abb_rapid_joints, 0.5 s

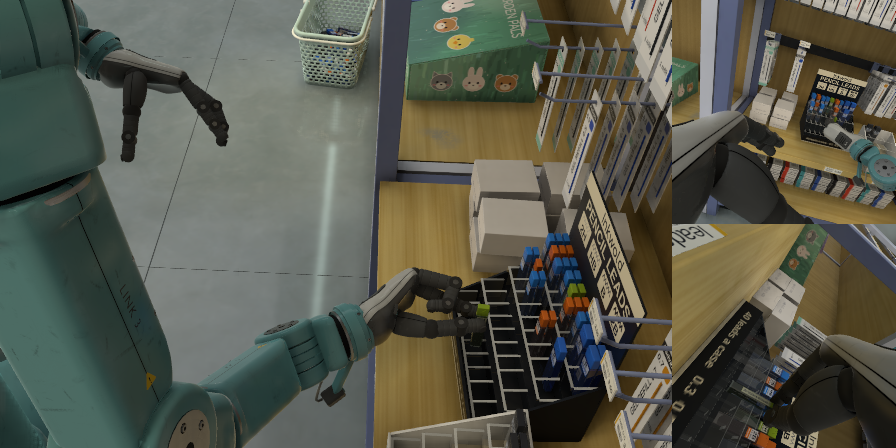R joints 12 19 -29 72 -110 -52 58, 528 -335 515, 61 -79 -8, 79 59 16, 0, tips 14 35 126, 16 52 126, 6 44 68. L joints 11 38 -31 119 67 -38 20, 381 47 620, -30 -77 -57, -94 35 3, 96, tips 15 12 123, 21 -106 124, 4 -106 125. Torso joints 105. Camera 72 -603 1182, 47 52 -71, 75 -66 0
T_ROB_R: MoveAbsJ [12.0,19.3,-29.4,71.6,-110.2,-51.6,57.8], vmax, fine, tool0;
T_ROB_R: g_MoveTo 0.0;
T_ROB_R: Set_thumb [14.0,35.1,125.8];
T_ROB_R: Set_index [16.5,52.2,125.7];
T_ROB_R: Set_middle [6.3,43.5,68.4];
T_ROB_L: MoveAbsJ [10.5,37.5,-30.9,119.0,67.5,-38.2,20.0], vmax, fine, tool0;
T_ROB_L: g_MoveTo 96.0;
T_ROB_L: Set_thumb [15.1,11.9,123.1];
T_ROB_L: Set_index [21.2,-105.6,124.3];
T_ROB_L: Set_middle [4.1,-106.1,125.3];
Set_torso [105.0];

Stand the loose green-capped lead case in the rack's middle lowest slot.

T_ROB_R: MoveAbsJ [14.5,17.5,-30.3,65.1,-110.2,-52.4,60.5], vmax, fine, tool0;
T_ROB_R: Set_thumb [15.1,43.8,122.8];
T_ROB_R: Set_index [16.8,47.9,124.6];
T_ROB_R: Set_middle [6.3,43.6,68.3];
